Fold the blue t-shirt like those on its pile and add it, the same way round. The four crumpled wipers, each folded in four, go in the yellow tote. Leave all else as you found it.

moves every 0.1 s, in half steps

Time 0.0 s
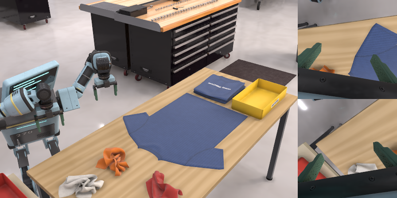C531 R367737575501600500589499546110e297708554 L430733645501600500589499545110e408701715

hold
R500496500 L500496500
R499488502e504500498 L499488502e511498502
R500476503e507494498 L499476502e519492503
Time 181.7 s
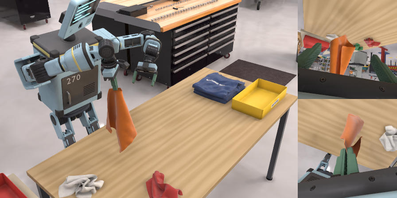C531 R455680574511599509480511403003e376650565 L485715652475567430594500466110e492685766

R502512501495534509500
R500512500495534509500
R500512500495534509500e506490511
R500512500495534509500e508490512
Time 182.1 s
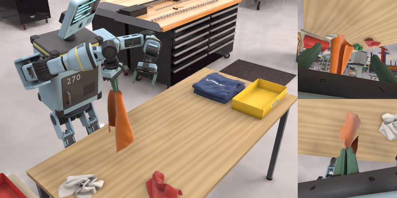C531 R456683574506600504455506411003e378649567 L485715652475567430594500466110e492685766

R500510500496534507500e509492511
R498508499496534507500 L500500500
R497506500496534507500
R499504502498534506500
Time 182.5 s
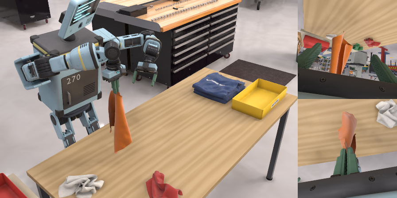C531 R455685574501600500433501425003e380647569 L485715652475567430594500466110e492685766

R500504500499534502500
R498504499500536500500
R498504499500536500500
R500502500500534500500
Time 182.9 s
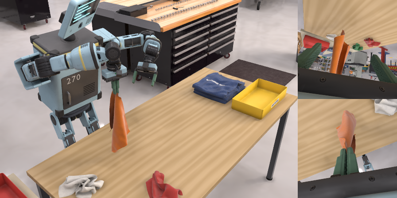C531 R455686574500600500416500446003e380647569 L485715652475567430594500466110e492685766

R502502501500534500500
R500502500500536500500
R500502500500534500500
R500500500500528500500
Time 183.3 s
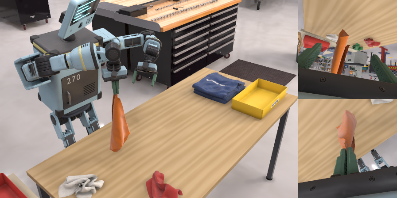C531 R455686574500600500405500469003e380646570 L485715652475567430594500466110e492685766

R500500500500520500500
R500500500500510500500
hold
hold
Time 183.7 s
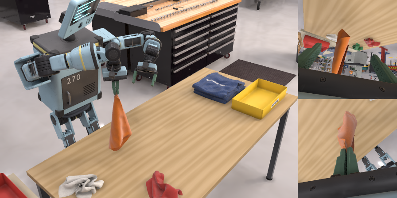C531 R455686574500600500402500478003e380646570 L485715652475567430594500466110e492685766

hold
hold
hold
hold
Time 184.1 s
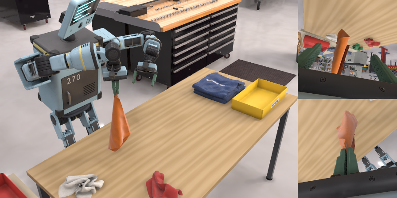C531 R455686574500600500402500478003e380646570 L485715652475567430594500466110e492685766

hold
hold
hold
hold
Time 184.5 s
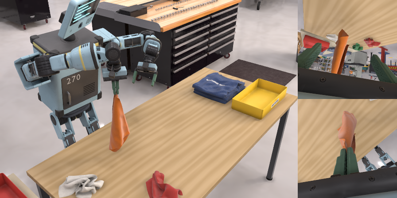C531 R455686574500600500402500478003e380646570 L485715652475567430594500466110e492685766

hold
hold
hold
hold
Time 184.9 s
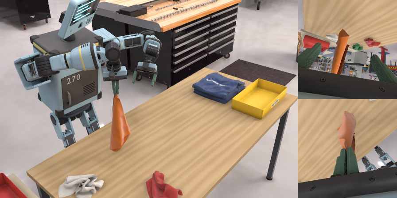C531 R455686574500600500402500478003e380646570 L485715652475567430594500466110e492685766

hold
hold
hold
hold
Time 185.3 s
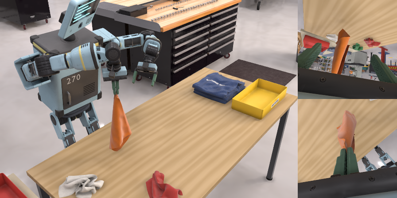C531 R455686574500600500402500478003e380646570 L485715652475567430594500466110e492685766

hold
hold
hold
hold
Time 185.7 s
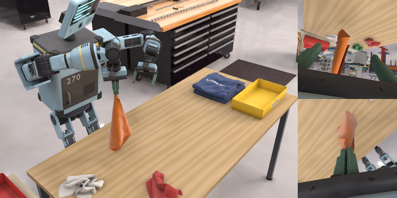C531 R455686574500600500402500478003e380646570 L485715652475567430594500466110e492685766

hold
hold
hold
hold
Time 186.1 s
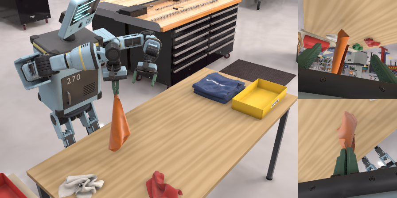C531 R455686574500600500402500478003e380646570 L485715652475567430594500466110e492685766

hold
hold
hold
hold
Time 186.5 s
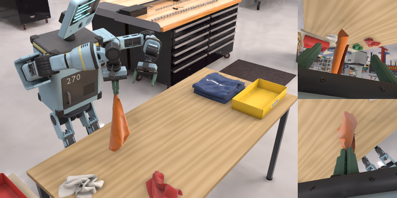C531 R455686574500600500402500478003e380646570 L485715652475567430594500466110e492685766

hold
hold
hold
hold
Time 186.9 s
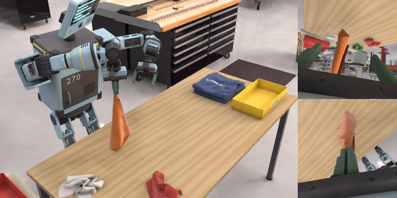C531 R455686574500600500402500478003e380646570 L485715652475567430594500466110e492685766

hold
hold
hold
hold
L504508480496502502460
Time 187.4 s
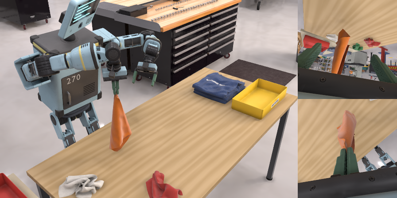C531 R455686574500600500402500478003e380646570 L485715652475567430594500466110e492685766

L509518457490506505460
L514528433488508508460e530522444
L517534417484510510460e534530431
L520536408479510508470
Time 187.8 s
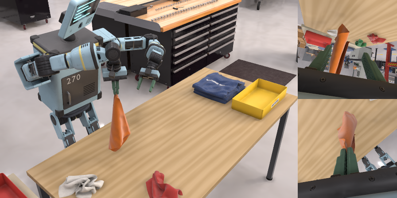C531 R455686574500600500402500478003e380646570 L488720639467559426592501460060e498689755

L515538407478510510500
L511534406478512510500
L505538406477512511500
L498538408474514512500
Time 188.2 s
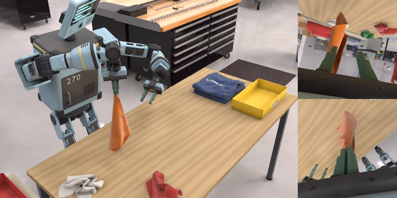C531 R455686575500600500402500478003e380646570 L490729619456543421588502452044e502702737

L489536413472514513500
L484532425477510511500e482564423
L479528439484506510500e483546437
L478522446486504509500e481540443
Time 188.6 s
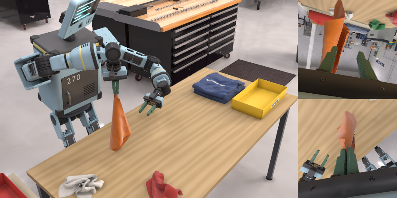C531 R455686574500600500402500478003e380646570 L487735602446526420583500445044e498716720

L477526448488504511500
L477522448486506509500
L474524448486506509500
L470522449486506509500
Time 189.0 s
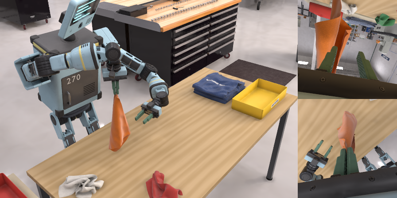C531 R455686574500600500402500478003e380646570 L482741591441514420581501441044e492725707

L469518451486504509500
L472514462488504508500
L478508473492504506500
L488504487
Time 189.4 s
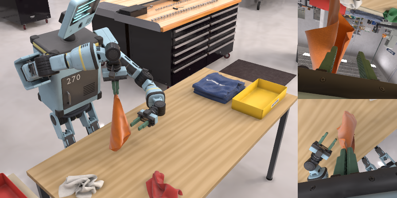C531 R455686574500600500402500478003e380646570 L476744583438504422578501438044e485731697

L495502496499500502500
hold
hold
hold
hold
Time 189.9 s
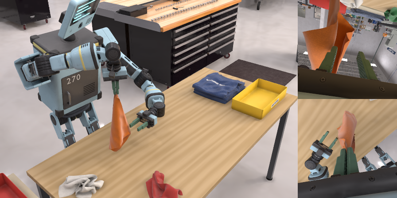C531 R455686574500600500402500478003e380646570 L476744582438503422578501438044e484731696

hold
L495500493
L491500486
L482500478
L478502473500500497500
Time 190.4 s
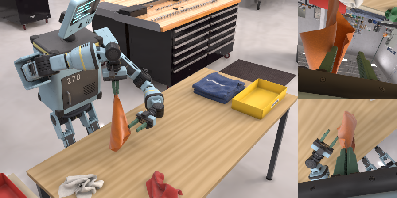C531 R455686574500600500402500478003e380646570 L473744580438503422578501438044e483732694

L477502469
L477502469
L477502469
L478502470500498500500
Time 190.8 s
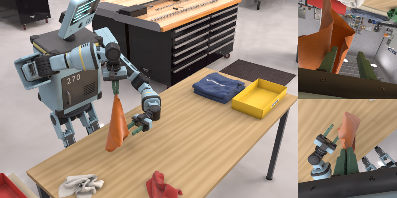C531 R455686574500600500402500478003e380646570 L468745573438504422578500438044e480732688

L481500476
L488500484
L494500492
hold
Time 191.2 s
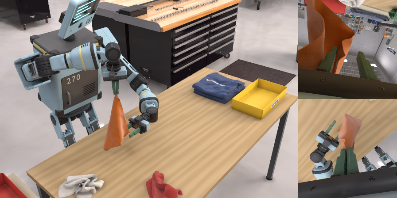C531 R455686574500600500402500478003e380646570 L465745569438504421579500438044e478732685

hold
hold
hold
hold
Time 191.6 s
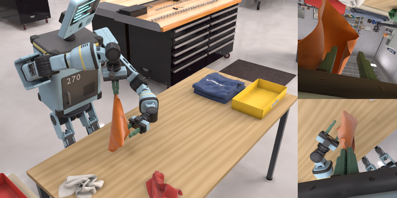C531 R455686574500600500402500478003e380646570 L465745569438504421579500438044e478732685

hold
hold
hold
hold
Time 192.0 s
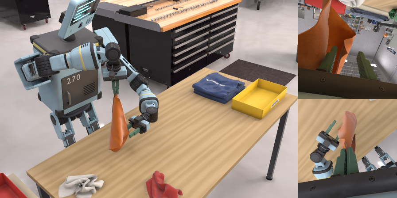C531 R455686574500600500402500478003e380646570 L465745569438504421579500438044e478732685

hold
hold
hold
hold
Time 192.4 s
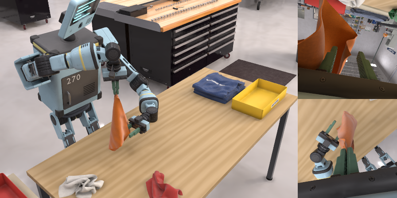C531 R455686574500600500402500478003e380646570 L465745569438504421579500438044e478732685

hold
hold
hold
hold
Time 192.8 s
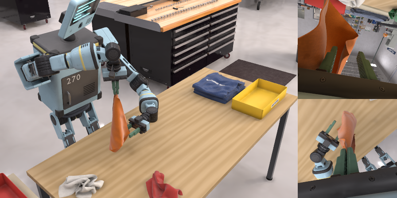C531 R455686574500600500402500478003e380646570 L465745569438504421579500438044e478732685

hold
hold
hold
hold
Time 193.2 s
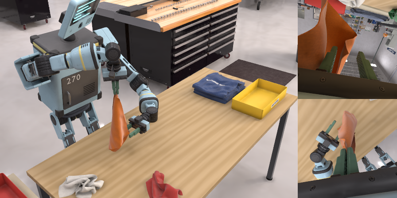C531 R455686574500600500402500478003e380646570 L465745569438504421579500438044e478732685

hold
hold
hold
hold
